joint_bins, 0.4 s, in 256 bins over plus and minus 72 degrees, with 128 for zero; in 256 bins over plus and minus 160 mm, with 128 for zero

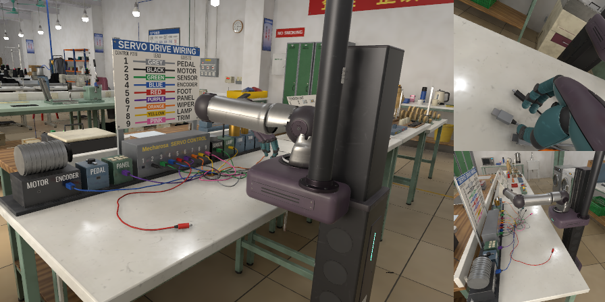R joints -6 87 -85 79 48 95 122, 386 -331 52, -5 -19 -98, -98 20 1, 25, tips 15 27 125, 23 67 125, 6 67 125, -10 40 66, -21 39 60. Torso joints 645. Base. Camera -340 811 403, 63 -74 -25, -75 -66 4

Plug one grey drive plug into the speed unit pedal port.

130 129 129 127 129 126 129 67 128 128 128 128 128 128 128 128 128 128 128 128 128 128 128 128 128 128 128
